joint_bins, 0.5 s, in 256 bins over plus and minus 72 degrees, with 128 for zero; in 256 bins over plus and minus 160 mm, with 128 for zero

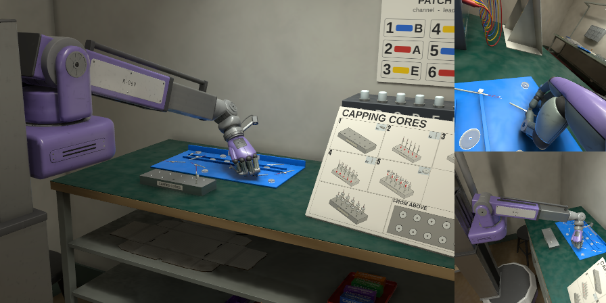R joints 1 71 195 -39 -89 142, 668 -145 804, 19 -20 -96, -65 -76 3, 0, tips 18 37 104, 19 57 103, 6 34 82, -8 30 74, -17 31 65. Torso joints 703. Base. Camera -752 -1071 1341, 78 57 -26, 59 -81 0

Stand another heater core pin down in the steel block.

128 129 126 128 127 127 0 128 128 128 128 128 128 128 128 125 128 128 124 128 128 127 128 128 128 128
